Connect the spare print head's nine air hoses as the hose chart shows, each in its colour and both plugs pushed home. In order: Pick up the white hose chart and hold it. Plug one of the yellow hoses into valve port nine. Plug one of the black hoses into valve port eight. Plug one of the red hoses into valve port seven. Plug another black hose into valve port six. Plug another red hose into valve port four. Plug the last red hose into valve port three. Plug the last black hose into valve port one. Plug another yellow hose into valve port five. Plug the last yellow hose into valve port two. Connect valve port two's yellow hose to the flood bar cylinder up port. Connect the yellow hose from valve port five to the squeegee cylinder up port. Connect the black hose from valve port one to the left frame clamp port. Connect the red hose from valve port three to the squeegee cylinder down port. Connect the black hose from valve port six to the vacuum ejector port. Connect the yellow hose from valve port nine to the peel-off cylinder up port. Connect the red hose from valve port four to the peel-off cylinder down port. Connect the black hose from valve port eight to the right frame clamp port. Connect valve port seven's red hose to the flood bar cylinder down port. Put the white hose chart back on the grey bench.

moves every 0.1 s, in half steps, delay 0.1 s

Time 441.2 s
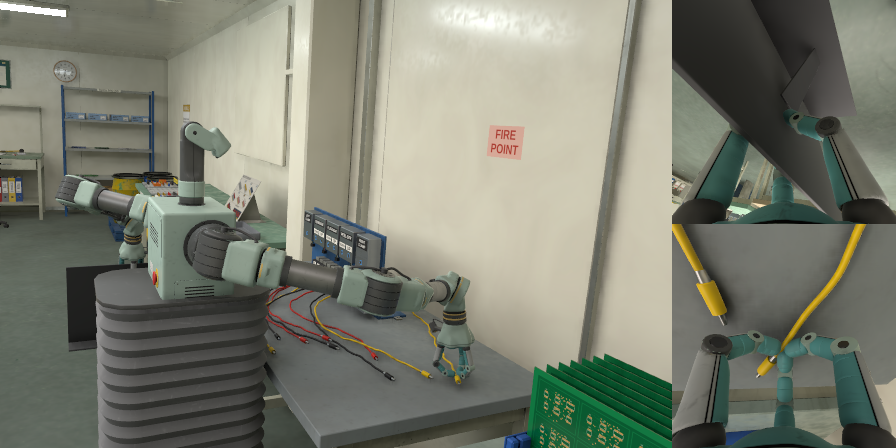C510 R590659591513599494599487501002t500488631i507506632m495504632e531591548 L321650740488597522544525414000t500507646i505494646m496494645e305563667

R500448509t500503500i497496498m504496497
R500466504i497496497
Rt500503499
Ri496496496m505495495
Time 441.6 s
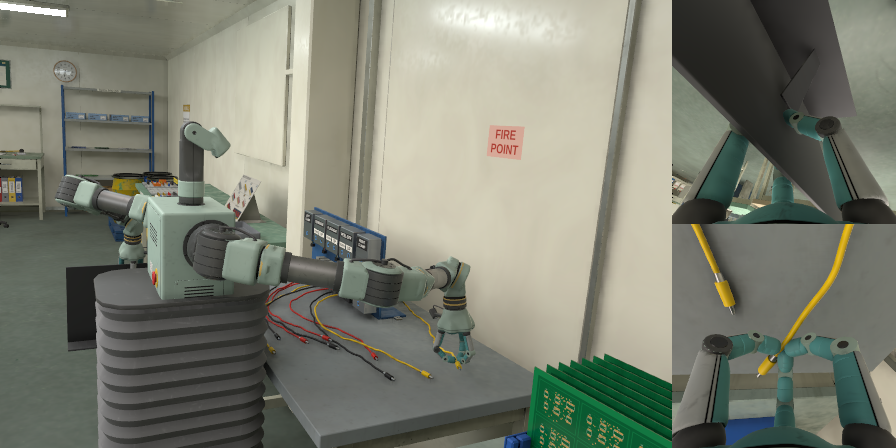C510 R590650593513599494599487501003t500487632i507506632m495505633e531587548 L321650740488597522544525414000t500507646i505494646m496494645e305563667

Rt500504498
hold
hold
Ri495495496
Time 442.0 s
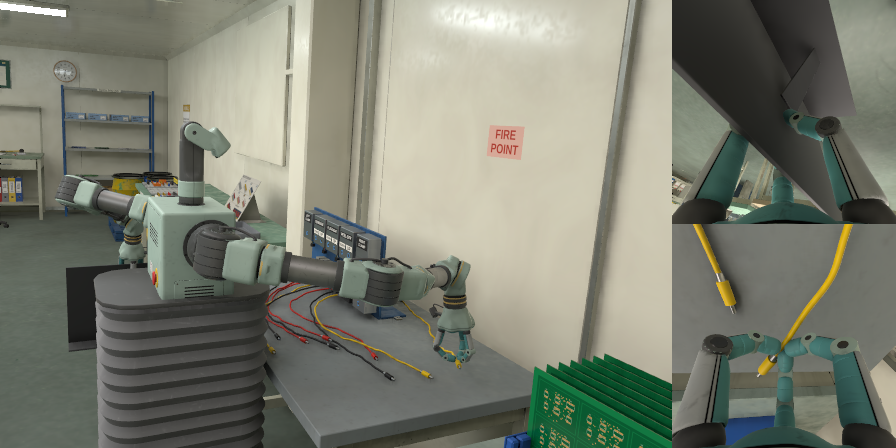C510 R590650593513599494599487501003t500488631i507506632m495505633e531586548 L321650740488597522544525414000t500507646i505494646m496494645e305563667

hold
Rt500505498i495495495m506494494
hold
hold
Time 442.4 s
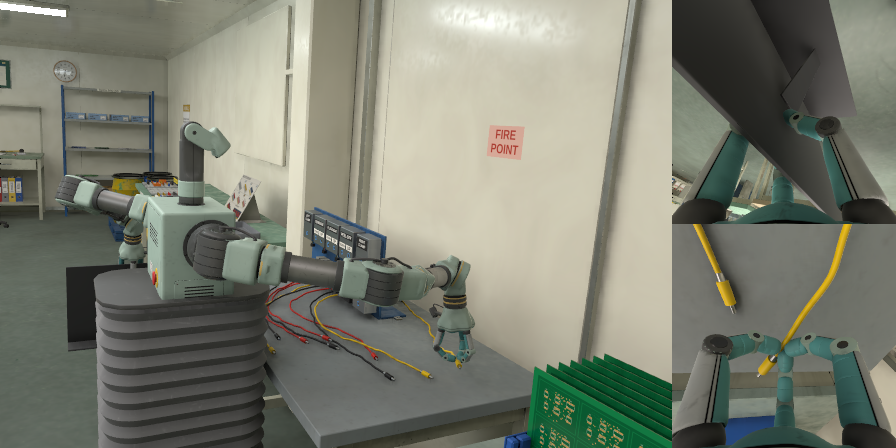C510 R590650593513599494599487501003t500488632i507506632m495505633e531586548 L321650740488597522544525414000t500507646i505494646m496494645e305563667

Ri494495495
Rm507494494
hold
R499498497
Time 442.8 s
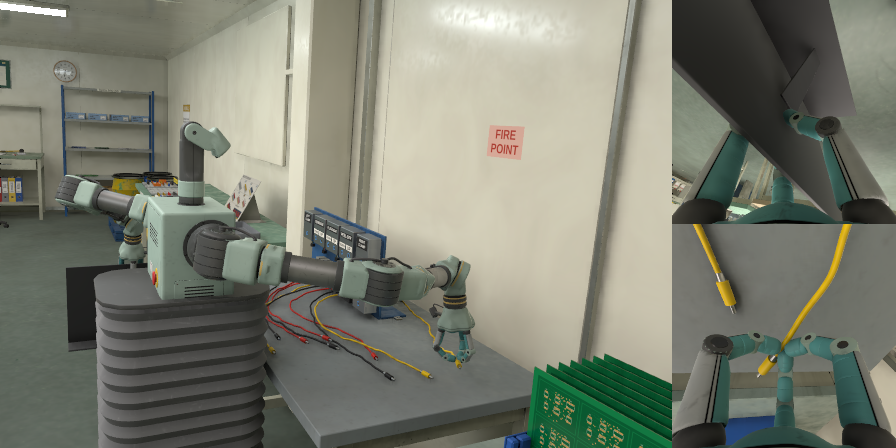C510 R590650593513599494599487501002t500488632i507506632m495505633e531586548 L321650740488597522544525414000t500507646i505494646m496494645e305563667

hold
R498494490
R491486472499500502500e500488476
R483472448498498504500e500478449
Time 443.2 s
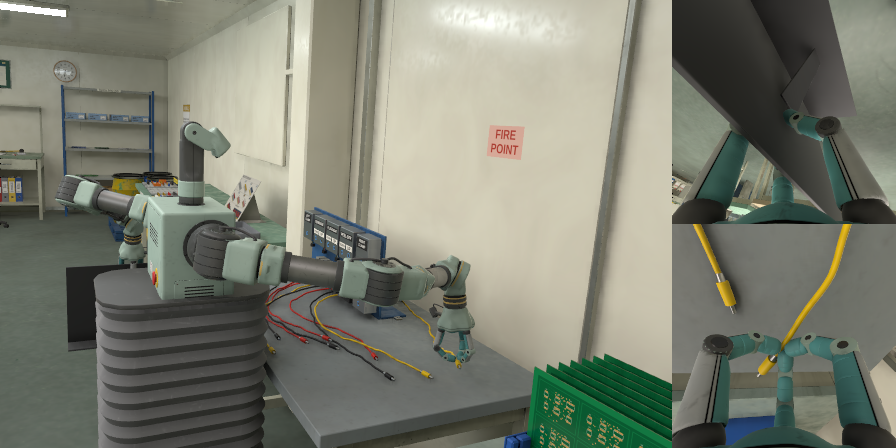C510 R590650593513599494599487501002t500488632i507506633m495505633e531586548 L321650740488597522544525414000t500507646i505494646m496494645e305563667

R473460421497496505500t500506497m507494493e496470420
R468452405497496505500
R465448392497496505500i493494494
R462444389498496508500t500507497i492493493m509493492
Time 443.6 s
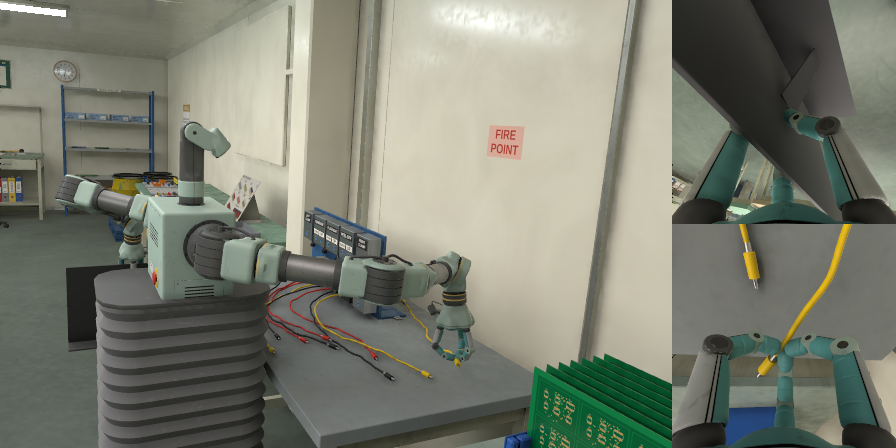C510 R586644582511599493599489503002t500488632i507506633m495505633e531582536 L321650740488597522544525414000t500507646i505494646m496494645e305563667

R460444388498496508500t500507496i491493492m510492491
R460444388496496509500t500508495m510492490
R460444388496496509500t500508496
R458444389496494509500
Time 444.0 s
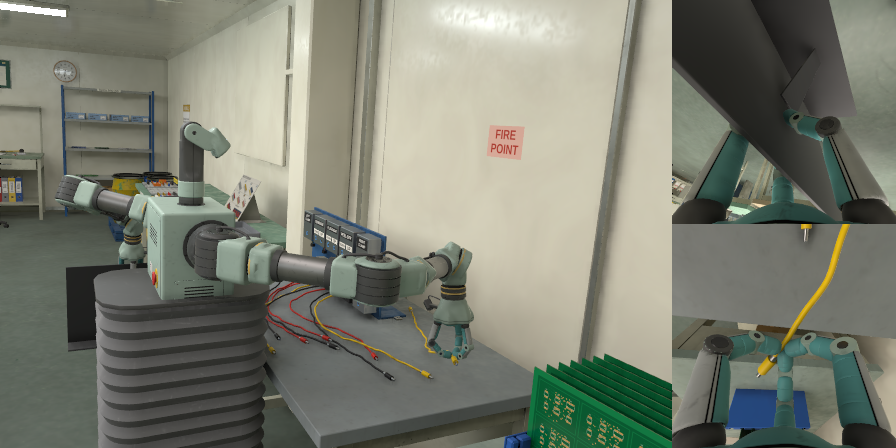C510 R580635563508599492600493506002t500488632i507506632m496505633e526576518 L321650740488597522544525414000t500507646i505494646m496494645e305563667

R455446390497494507500
R448450391497492505500
R440452394497490505500
R431456398497490505500
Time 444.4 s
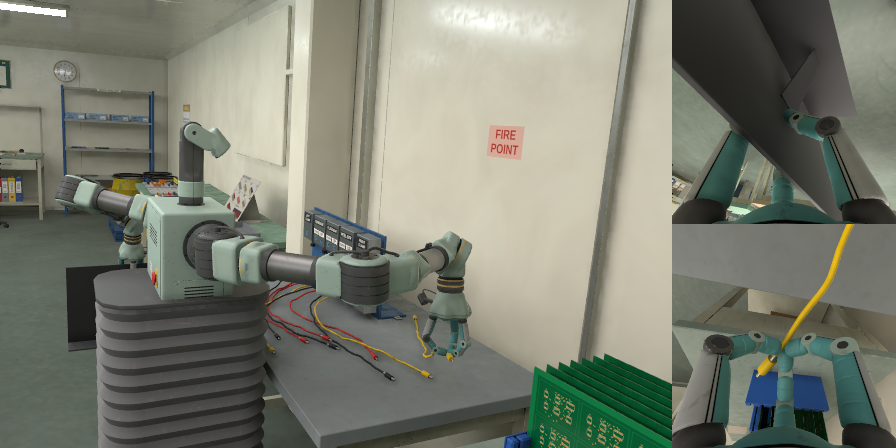C510 R572625545504599490600497509002t500488632i507506632m496505633e519572502 L321650740488597522544525414000t500507646i505494646m496494645e305563667

R424458404497488505500
R415464409498486504500
R409468412498486504500
R405472417499484502500
